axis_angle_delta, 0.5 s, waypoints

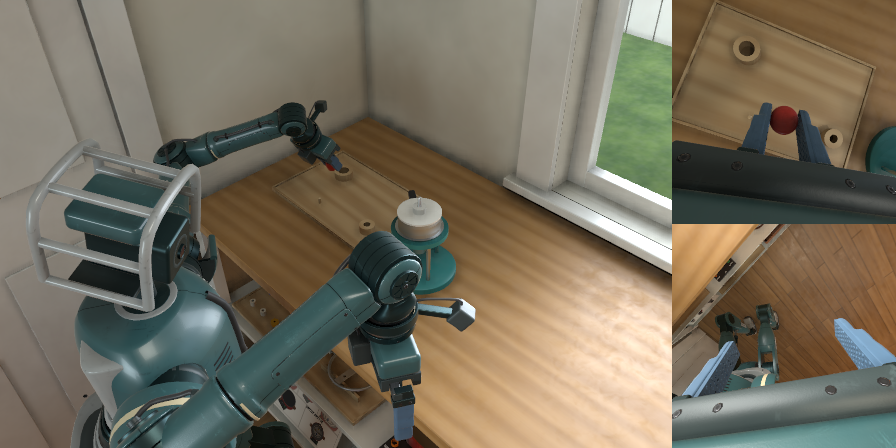R 352 -327 391, 0 0 -100, 0 -100 0, 110. L 437 546 154, 43 31 -85, 58 -81 0, 29. Base. Camera 231 -828 1079, 11 77 -63, 98 -20 -7

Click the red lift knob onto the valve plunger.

right position: 0.0 0.0 0.0
left position: 8.2 -15.4 7.5; rotation: 0.00 0.01 -1.00 20.0; gripper: 0.0
